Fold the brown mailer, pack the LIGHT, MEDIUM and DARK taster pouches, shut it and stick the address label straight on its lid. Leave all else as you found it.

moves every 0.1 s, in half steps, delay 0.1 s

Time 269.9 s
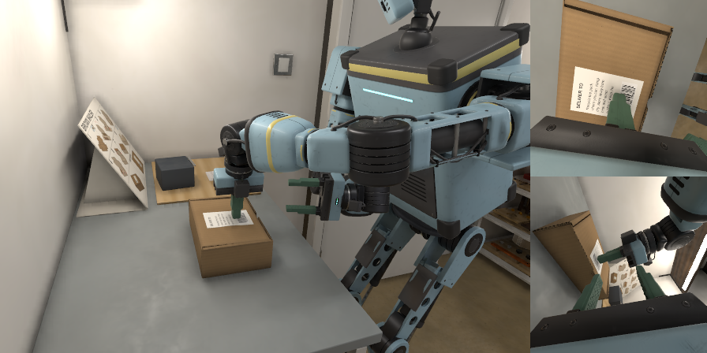C523 R518592440400500497500400500060e559613515 L487607441495599516596500529000e547543381

R501500499 L528514507
L510518502
L500514500
L500512500
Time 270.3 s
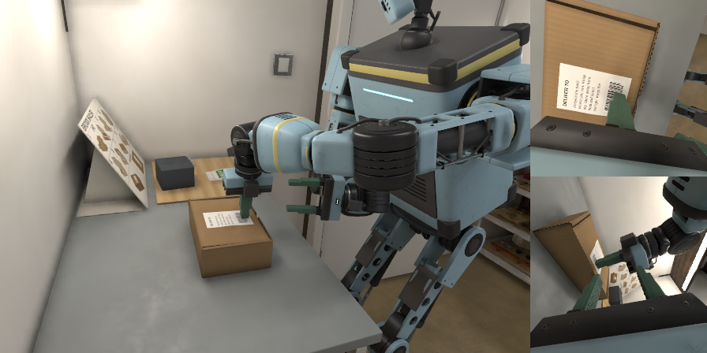C523 R518591440400500497500400500060e559613515 L492608442495598517596500529000e548544378

hold
hold
L500492500e499488499
L500470500500500500540e499476496
L496440496500500500540e499466496
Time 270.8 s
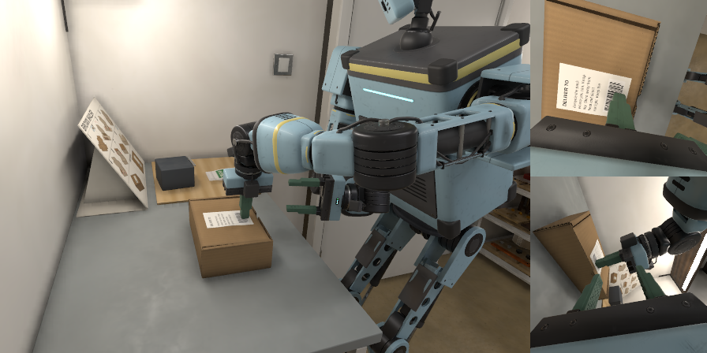C523 R518592440400501497500400500060e559613515 L492608442495599516596500529000e548543378

L492422491500500500540e500460494
L481422482500500500540e500460494
L472428472500500500540e500464497
L466432466500500500540e500466500
